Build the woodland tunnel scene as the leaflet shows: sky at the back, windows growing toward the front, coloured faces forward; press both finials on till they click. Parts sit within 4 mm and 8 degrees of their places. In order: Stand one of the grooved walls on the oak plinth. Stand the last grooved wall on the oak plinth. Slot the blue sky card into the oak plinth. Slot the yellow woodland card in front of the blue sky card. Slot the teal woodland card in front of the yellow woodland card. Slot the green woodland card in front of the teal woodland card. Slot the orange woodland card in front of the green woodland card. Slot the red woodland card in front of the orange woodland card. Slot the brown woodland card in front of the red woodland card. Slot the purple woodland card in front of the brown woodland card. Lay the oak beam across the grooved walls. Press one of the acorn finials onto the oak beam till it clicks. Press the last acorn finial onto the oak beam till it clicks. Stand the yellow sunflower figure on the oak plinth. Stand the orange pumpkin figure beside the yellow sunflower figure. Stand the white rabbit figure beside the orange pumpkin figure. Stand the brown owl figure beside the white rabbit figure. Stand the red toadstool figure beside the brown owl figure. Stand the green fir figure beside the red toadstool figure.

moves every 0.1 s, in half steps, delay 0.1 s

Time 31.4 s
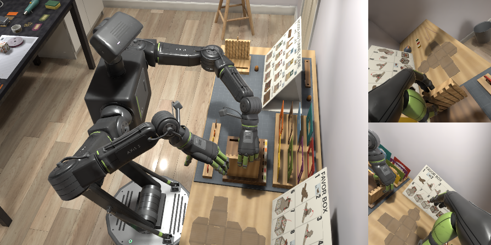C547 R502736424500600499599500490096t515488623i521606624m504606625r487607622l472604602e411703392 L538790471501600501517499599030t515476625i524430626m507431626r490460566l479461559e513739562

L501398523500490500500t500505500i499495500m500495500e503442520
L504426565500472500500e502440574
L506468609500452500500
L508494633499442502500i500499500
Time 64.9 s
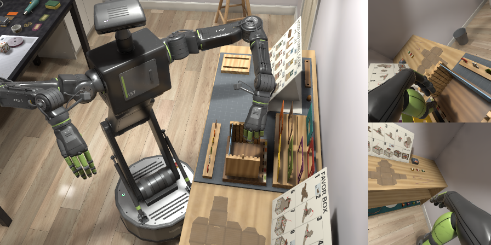C547 R405736433499600500555500416096t515488623i521606624m504606625r487607622l472604602e323703483 L550784489507600497532501595016t515468625i524438626m507437625r490460566l478461560e556725588

L538496489500424500500e497476490
L538498489500424500500e497474480
L538498489501424498500
L540498490501424498500
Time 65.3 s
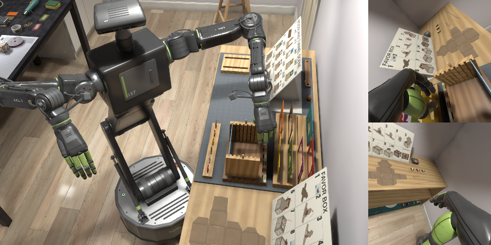C547 R405736433499600500555500416096t515488623i521606624m504606625r487607622l472604602e323703483 L559784487507600501476501597016t515468625i524438626m507437625r490460566l478461560e555720584

L540498490501424498500
L540498490501422498500
L540498490501422498500e491482431
L541498488501422498500
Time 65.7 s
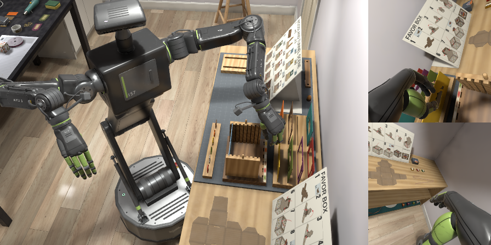C547 R405736433499600500555500416096t515488623i521606624m504606625r487607622l472604602e323703483 L567784484506600505428501569016t515468625i524438626m507437625r490460566l478461560e555718572

L538496489501426498500
L533500492501434498500
L522518497503454500500
L513534500503476500500
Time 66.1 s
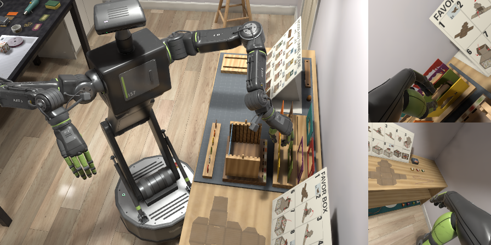C547 R405736433499600500555500416096t515488623i521606624m504606625r487607622l472604602e323703484 L576785482503600508403501523016t515468625i524438626m507437625r490460566l478461560e552718559

L503526502
Le498498493
L499498504498500499500
hold
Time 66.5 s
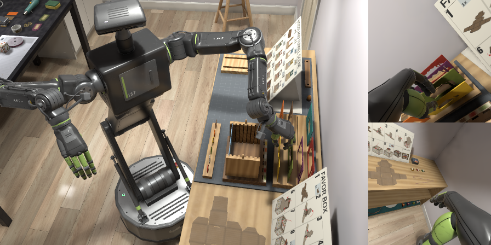C547 R405736433499600500555500416096t515488623i521606624m504606625r487607622l472604602e323703484 L576789482503600509402501519016t515468625i524438626m507437625r490460566l478461560e552719557

hold
L499516502
L499532502t500499500i500501500m500502500
L500536503
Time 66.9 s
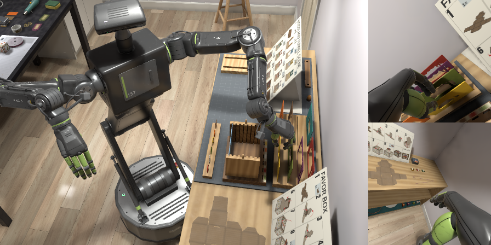C547 R405736433499600500555500416096t515488623i521606624m504606625r487607622l472604602e323703483 L576792482503600508402501519015t515468625i524438626m507438625r490460566l478461560e552720556

L500532503
L499518502
hold
hold
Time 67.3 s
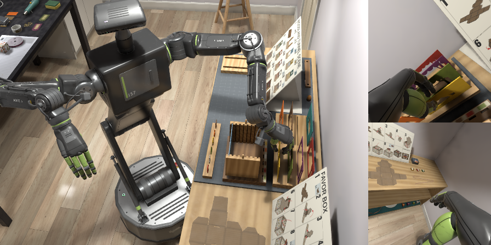C547 R405736433499600500555500416096t515488623i521606624m504606625r487607622l472604602e323703484 L576797482503600508402502519013t515467625i524439626m507439625r490460566l478461560e552723556

Lt500494500i500506500m500505500
hold
L500498503t500494500i500507500m500505500
Lt500494499i500507499m500505500
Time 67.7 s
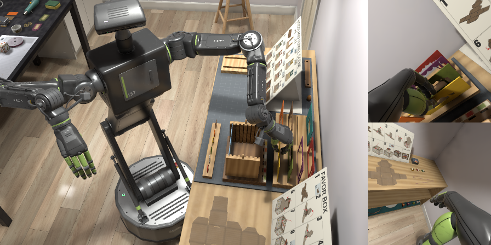C547 R405736433499600500555500416096t515488623i521606624m504606625r487607622l472604602e323703483 L576797482503600508402502519002t515462625i524445626m507444625r490460566l478461560e552723556

Lm500505500
Lt500495498i499503498m499501499l500500499
Lt500492497i498503498m499501498r500500497l500500497
hold
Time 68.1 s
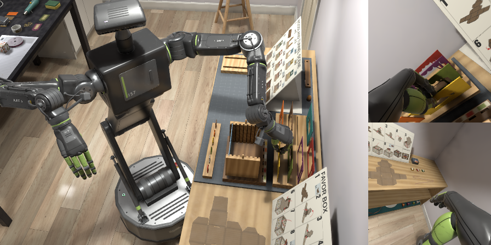C547 R405736433499600500555500416096t515488623i521606624m504606625r487607622l472604602e323703483 L576797482503600508402502519000t515460624i524447625m506446625r490460565l478461559e552723556

Lt501494498r500500497l501500497
L499494502r500500497l501499498
L499470502
L499438502r500499498l500499498e497470510
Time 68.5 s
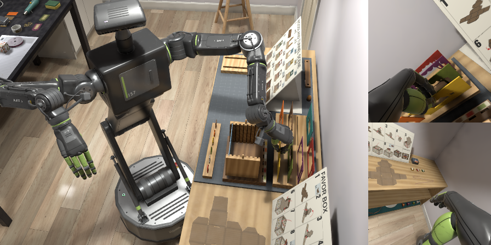C547 R405736433499600500555500416096t515488623i521606624m504606625r487607622l472604602e323703483 L576795482503600508402502519000t515460624i524446625m506446625r490460561l479460555e552722556

L498404503500506500500e496456519
L494382505500514500500e496452529
L484374508502528501500r500499499e496454542
L478374509502542501500e498458553
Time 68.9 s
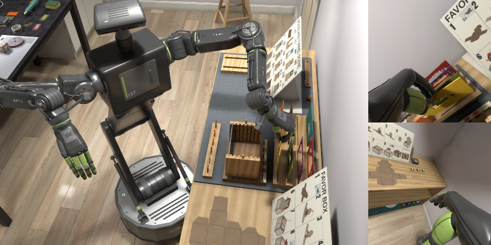C547 R405736433499600500555500416096t515488623i521606624m504606625r487607622l472604602e323703483 L574768483504600508406501534000t515460624i523446625m506446625r490459560l478459554e552712563

L470396513500560500500e502474564
L465426514500570500500e506492569
L461456516500576500500e508508563
L459474515500578500500e509518559
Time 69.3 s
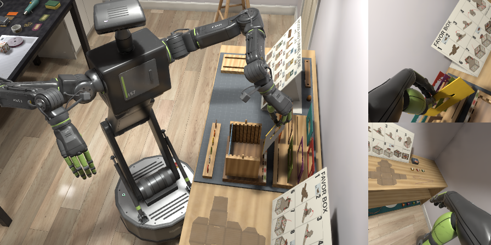C547 R405736433499600500555500416096t515488623i521606624m504606625r487607622l472604602e323703483 L567755485508599506430501572000t515460624i523446625m506446625r490459559l478459554e552709577

L461490516500576500500e507524550
L462496514500576500500
L462498514500578500500
L461500516500578500500
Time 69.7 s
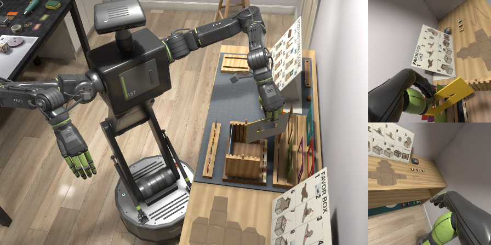C547 R405736433499600500555500416096t515488623i521606624m504606625r487607622l472604602e323703483 L559754487511599501480501598000t515460624i523446625m506446625r490459559l478459554e554715586

L461500516498576499500
L461500516498576499500
L461500516500578500500e502508497
L462500514501578498500
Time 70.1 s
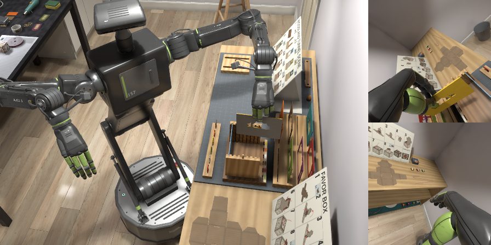C547 R405736433499600500555500416096t515488623i521606624m504606625r487607622l472604602e323703483 L551754490511599495536501593000t515460624i523446625m506446625r490459559l478459554e555719588

L462500514500578500500
L461502516500578500500
L461500516498578499500
L459498515498578499500
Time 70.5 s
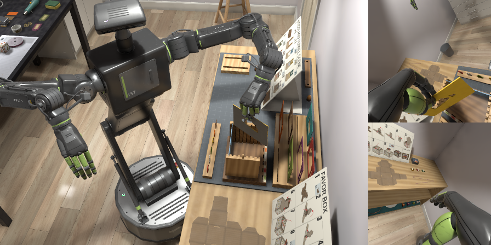C547 R405736433499600500555500416096t515488623i521606624m504606625r487607622l472604602e323703483 L541754493506599488586501552000t515460624i523446625m506446625r490459559l478459554e556721582

L461498516498578499500e499496454
L462500514498576499500e497490448
L463500513500572500500t500495498
L466504512501568498500
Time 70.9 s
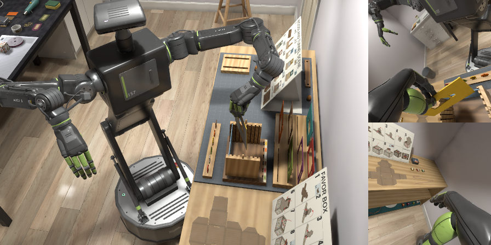C547 R405736433499600500555500416096t515488623i521606624m504606625r487607622l472604602e323703483 L533754496499599486600501499000t515460624i523447625m506446625r490459559l478459554e555720572

L476518509498548499500
L487532508500526500500
L495524506500510500500
L499508504
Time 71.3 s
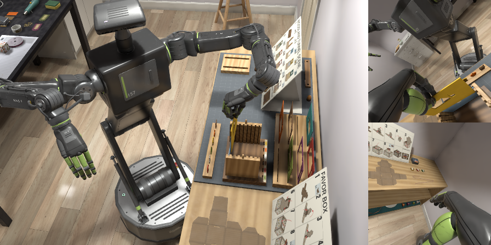C547 R405736433499600500555500416096t515488623i521606624m504606625r487607622l472604602e323703483 L531759496497599486598500481000t515460624i523447625m506446625r490459559l478459554e555722568

L500498503500500500500
hold
L499498502
hold
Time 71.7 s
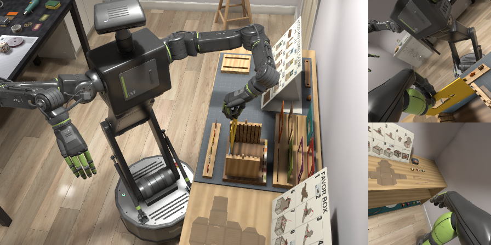C547 R405736433499600500555500416096t515488623i521606624m504606625r487607622l472604602e323703483 L531759496497599486598500481000t515460624i523447625m506446625r490459559l478459554e555722568

hold
L500504503500494500500
L502510504499488502500
hold
L499502504
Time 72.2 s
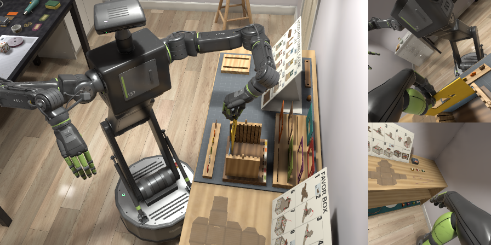C547 R405736433499600500555500416096t515488623i521606624m504606625r487607622l472604602e323703483 L531761497497599486599501486000t514460624i523447625m506446625r490459559l478459554e556723570

L499504502
L499510502
L500510503
L501508506
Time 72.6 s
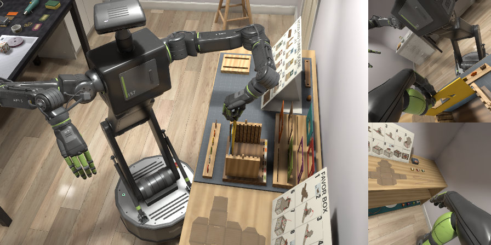C547 R405736433499600500555500416096t515488623i521606624m504606625r487607622l472604602e323703483 L531763497497599486599501486000t514460624i523447625m506446625r490459559l478459554e556724570

L500504507
L500502507
L501502506
L499506504e500498500
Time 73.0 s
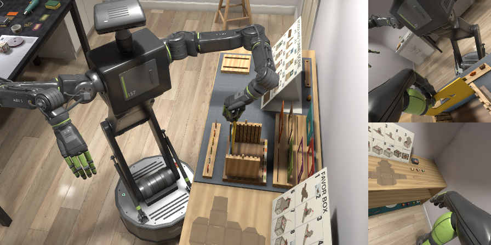C547 R405736433499600500555500416096t515488623i521606624m504606625r487607622l472604602e323703483 L531764497497599485599501486000t514460624i523447625m506446625r490459559l478459554e556725571

L499510502501500498500e500498497
L500512500e499498494
hold
L499500502
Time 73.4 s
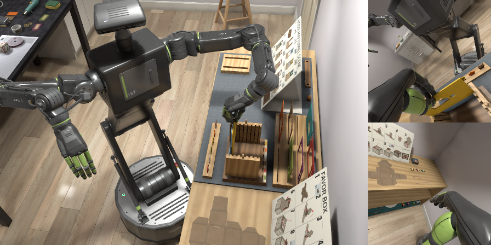C547 R405736433499600500555500416096t515488623i521606624m504606625r487607622l472604602e323703483 L531766497498599486599500486000t514460624i523447625m506446625r490459559l478459554e556724570

hold
hold
L502512497504500498500
L503526492507500498500
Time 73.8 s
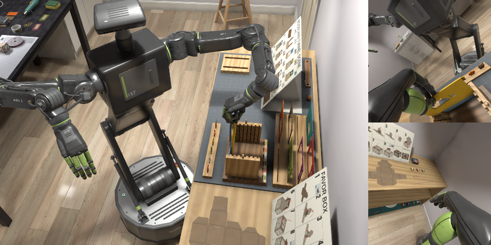C547 R405736433499600500555500416096t515488623i521606624m504606625r487607622l472604602e323703483 L531767497498599486599500486000t514460624i523447625m506446625r490459559l478459554e556725570

L503536492508500499500
L502542494506500499500
L501552498
L500562503
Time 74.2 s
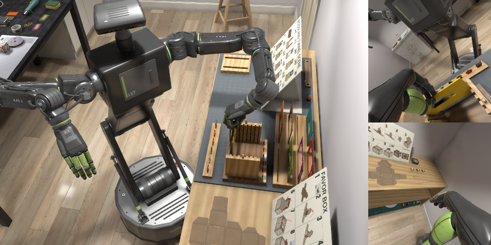C547 R405736433499600500555500416096t515488623i521606624m504606625r487607622l472604602e323703483 L532777495499600491599500486000t514460624i523447625m506446625r490459559l478459554e556728566

L499560504e501518498
L500552503
L500540503
L500530503t500496499i500502499
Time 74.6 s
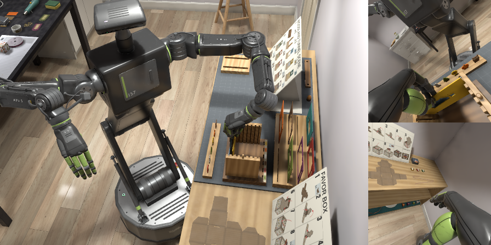C547 R405736433499600500555500416096t515488623i521606624m504606625r487607622l472604602e323703483 L532788495499600491599500486000t514460624i523447625m506446625r490459559l478459554e556732566

L502514501t500499500i500501500m500501500
L504502501t500501500i500499500m500499500
Lt500503500i500497500m500497500
hold
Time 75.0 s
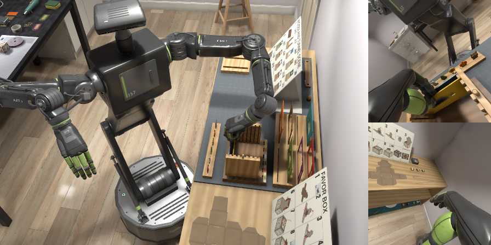C547 R405736433499600500555500416096t515488623i521606624m504606625r487607622l472604602e323703483 L532791495499600491599500486002t514461624i524445625m506444625r490459559l478459554e556733566

Lt500502500
Li500498500r500500501l500500501
Lt501501500r500500502l500500502
Lm500499500l500500503
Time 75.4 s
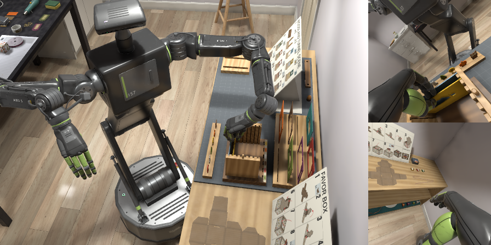C547 R405736433499600500555500416096t515488623i521606624m504606625r487607622l472604602e323703483 L533791495499600491599500486006t515463624i524442625m506443625r490459561l478459555e556733566

L499494502r500500502l500500502
L502472504500496500500t500501500r500500502
L508450506500490500500t500505500i500496500m500496500r500500502l500500501
L532454514500466500500r500500502
